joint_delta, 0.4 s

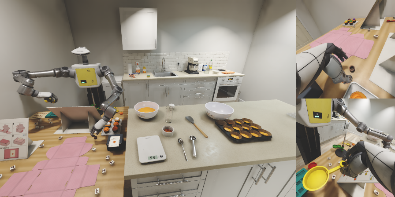R joints 69 74 -65 108 142 -78 -52, 477 -238 266, -40 5 -91, -18 97 13, 18, tips 16 33 134, 26 69 135, 6 66 134, -11 47 60. L joints 54 32 -34 53 87 -65 -21, 775 206 74, -25 -30 -92, -77 64 0, 61, tips 12 -12 134, 25 -90 135, 7 -89 135, -11 -43 71. Torso joints 771. Base. Camera 1690 535 779, -90 12 -41, 14 99 -1

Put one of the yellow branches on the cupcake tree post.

R565426501598511530576485t501515495i498490497m500496498r500500500 L500499500498500501498500t500500500i500500500m500500500r500500500 T501 B500500500
